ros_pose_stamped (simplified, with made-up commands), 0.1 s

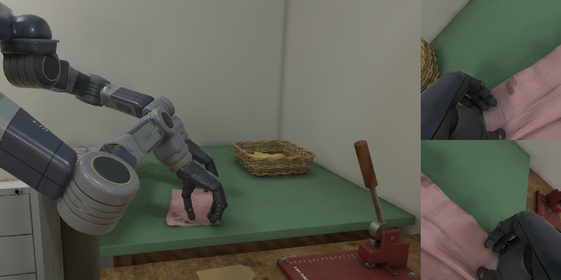R 491 90 17, -3 0 -100, 99 14 -3, 28, tips 15 25 124, 21 68 126, 4 69 125, -12 68 122, -28 70 110. L 483 285 17, -3 0 -100, -100 -5 3, 35, tips 15 -22 125, 21 -71 126, 4 -73 125, -12 -71 121, -28 -73 110. Base. Camera 472 -776 385, 4 98 -21, 100 -4 2
right_pose: {position: {x: 0.4914, y: 0.0899, z: 0.0168}, orientation: {x: -0.657, y: -0.754, z: 0.012, w: 0.012}}
right_gripper: {position: 0.0283}
right_thumb: {thumb_x: 0.0149, thumb_y: 0.0248, thumb_z: 0.1244}
right_index: {index_x: 0.0209, index_y: 0.0676, index_z: 0.1256}
right_middle: {middle_x: 0.0041, middle_y: 0.0687, middle_z: 0.1247}
right_ring: {ring_x: -0.0121, ring_y: 0.0678, ring_z: 0.1220}
right_little: {little_x: -0.0276, little_y: 0.0697, little_z: 0.1096}
left_pose: {position: {x: 0.4831, y: 0.2849, z: 0.0168}, orientation: {x: 0.726, y: -0.688, z: -0.011, w: 0.011}}
left_gripper: {position: 0.0346}
left_thumb: {thumb_x: 0.0149, thumb_y: -0.0222, thumb_z: 0.1245}
left_index: {index_x: 0.0208, index_y: -0.0709, index_z: 0.1255}
left_middle: {middle_x: 0.0038, middle_y: -0.0728, middle_z: 0.1249}
left_ring: {ring_x: -0.0122, ring_y: -0.0714, ring_z: 0.1215}
left_little: {little_x: -0.0280, little_y: -0.0732, little_z: 0.1097}
base: {forward: 0.0000, left: 0.0000, turn_left: 0.000}

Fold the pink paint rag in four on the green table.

right_pose: {position: {x: 0.4882, y: 0.0900, z: 0.0172}, orientation: {x: -0.657, y: -0.753, z: 0.013, w: 0.012}}
right_gripper: {position: 0.0405}
right_thumb: {thumb_x: 0.0149, thumb_y: 0.0169, thumb_z: 0.1234}
right_index: {index_x: 0.0210, index_y: 0.0736, index_z: 0.1246}
right_middle: {middle_x: 0.0041, middle_y: 0.0768, middle_z: 0.1247}
right_ring: {ring_x: -0.0121, ring_y: 0.0728, ring_z: 0.1220}
right_little: {little_x: -0.0277, little_y: 0.0747, little_z: 0.1096}
left_pose: {position: {x: 0.4799, y: 0.2849, z: 0.0150}, orientation: {x: 0.725, y: -0.688, z: -0.012, w: 0.012}}
left_gripper: {position: 0.0486}
left_thumb: {thumb_x: 0.0149, thumb_y: -0.0142, thumb_z: 0.1245}
left_index: {index_x: 0.0208, index_y: -0.0789, index_z: 0.1255}
left_middle: {middle_x: 0.0038, middle_y: -0.0798, middle_z: 0.1259}
left_ring: {ring_x: -0.0121, ring_y: -0.0741, ring_z: 0.1214}
left_little: {little_x: -0.0280, little_y: -0.0755, little_z: 0.1097}
